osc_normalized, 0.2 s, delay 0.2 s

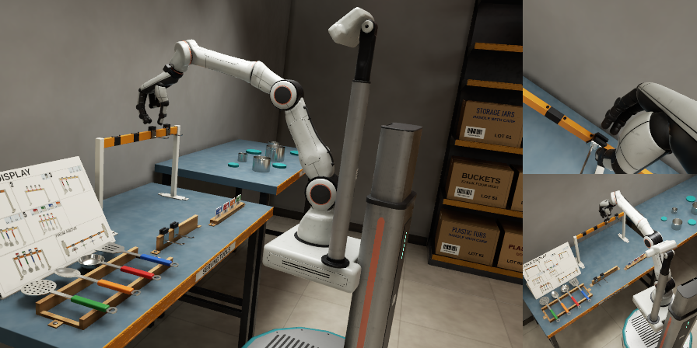R 750 109 365, -2 -6 -100, 99 14 -3, 36, tips 21 38 177, 34 95 178, 9 95 178, -14 56 91, -31 56 80. Base. Camera -424 1429 595, 45 -86 -23, -87 -48 10

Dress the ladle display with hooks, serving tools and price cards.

[-0.244, -0.005, -0.081, 0.000, 0.000, 0.000, 0.48, 0.000, 0.000, 0.000, 0.000, 0.000, 0.000, 0.000, 0.000, 0.000, 0.000, 0.000, 0.000, 0.006, -0.001, 0.011, 0.000, 0.000, 0.000]
